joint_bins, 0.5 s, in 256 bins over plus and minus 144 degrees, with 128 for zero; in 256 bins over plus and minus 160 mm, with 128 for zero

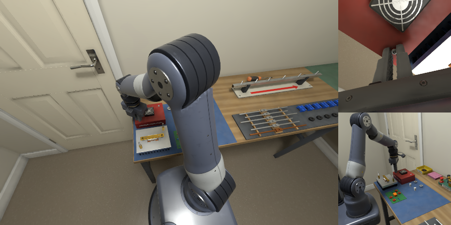R joints -33 31 91 0 58 -113, 422 233 62, 0 0 -100, -56 -83 0, 9. Torso joints 408. Base. Camera 14 142 624, 60 -10 -80, -17 -99 0

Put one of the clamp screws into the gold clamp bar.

127 121 129 128 133 113 0 128 128 128 128
